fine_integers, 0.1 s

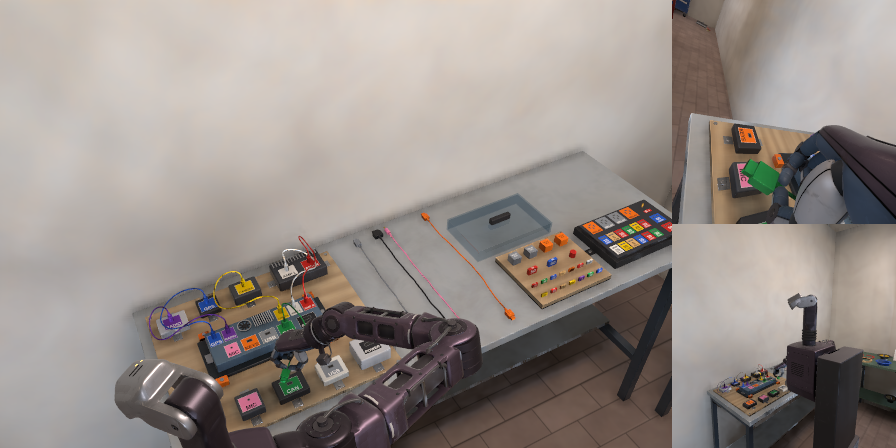R 435 -198 170, -3 22 -97, 65 75 15, 0, tips 14 30 91, 16 44 92, 5 38 52, -8 36 47, -18 35 43. Base. Camera -395 -20 1311, 71 -27 -65, -40 -91 -6
43528,-19769,17013,-10377,-28341,-3015,0,1429,3049,9083,1643,4438,9177,518,3816,5235,-833,3631,4659,-1840,3544,4262,0,0,0

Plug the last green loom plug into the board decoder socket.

44383,-19871,16964,-9922,-30238,-2814,7,1545,3757,8737,1723,3826,8842,517,3779,5261,-839,3645,4629,-1801,3503,4256,0,-13,1
